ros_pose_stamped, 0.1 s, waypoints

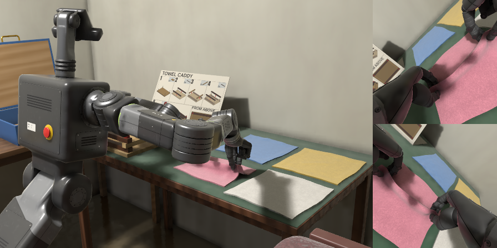R 414 -421 801, -1 0 -100, 99 13 -1, 2, tips 16 41 123, 23 59 125, 8 58 124, -10 43 56, -22 42 51. L 424 -233 776, 0 0 -100, -98 22 0, 5, tips 16 -40 122, 23 -61 125, 6 -59 124, -10 -41 57, -22 -42 51. Base. Camera -675 -1133 1349, 73 62 -29, 64 -77 -3
right_pose: {position: {x: 0.4141, y: -0.4214, z: 0.8009}, orientation: {x: -0.660, y: -0.751, z: 0.000, w: 0.004}}
right_gripper: {position: 0.0020}
right_thumb: {thumb_x: 0.0161, thumb_y: 0.0413, thumb_z: 0.1225}
right_index: {index_x: 0.0226, index_y: 0.0585, index_z: 0.1252}
right_middle: {middle_x: 0.0076, middle_y: 0.0581, middle_z: 0.1242}
right_ring: {ring_x: -0.0101, ring_y: 0.0427, ring_z: 0.0557}
right_little: {little_x: -0.0220, little_y: 0.0419, little_z: 0.0511}
left_pose: {position: {x: 0.4243, y: -0.2332, z: 0.7760}, orientation: {x: -0.626, y: 0.780, z: -0.002, w: 0.002}}
left_gripper: {position: 0.0054}
left_thumb: {thumb_x: 0.0164, thumb_y: -0.0398, thumb_z: 0.1221}
left_index: {index_x: 0.0231, index_y: -0.0612, index_z: 0.1248}
left_middle: {middle_x: 0.0063, middle_y: -0.0593, middle_z: 0.1237}
left_ring: {ring_x: -0.0102, ring_y: -0.0413, ring_z: 0.0570}
left_little: {little_x: -0.0218, little_y: -0.0418, little_z: 0.0514}
base: {forward: 0.0000, left: 0.0000, turn_left: 0.000}

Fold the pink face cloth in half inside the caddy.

right_pose: {position: {x: 0.4144, y: -0.4212, z: 0.8001}, orientation: {x: -0.662, y: -0.749, z: -0.001, w: 0.002}}
right_gripper: {position: 0.0000}
right_thumb: {thumb_x: 0.0188, thumb_y: 0.0637, thumb_z: 0.1121}
right_index: {index_x: 0.0206, index_y: 0.0436, index_z: 0.1192}
right_middle: {middle_x: 0.0059, middle_y: 0.0460, middle_z: 0.1183}
right_ring: {ring_x: -0.0103, ring_y: 0.0430, ring_z: 0.0553}
right_little: {little_x: -0.0214, little_y: 0.0411, little_z: 0.0515}
left_pose: {position: {x: 0.4232, y: -0.2331, z: 0.7735}, orientation: {x: -0.625, y: 0.780, z: 0.001, w: 0.001}}
left_gripper: {position: 0.0000}
left_thumb: {thumb_x: 0.0189, thumb_y: -0.0633, thumb_z: 0.1115}
left_index: {index_x: 0.0208, index_y: -0.0455, index_z: 0.1196}
left_middle: {middle_x: 0.0049, middle_y: -0.0452, middle_z: 0.1180}
left_ring: {ring_x: -0.0103, ring_y: -0.0427, ring_z: 0.0567}
left_little: {little_x: -0.0214, little_y: -0.0421, little_z: 0.0509}
base: {forward: 0.0002, left: 0.0000, turn_left: 0.000}
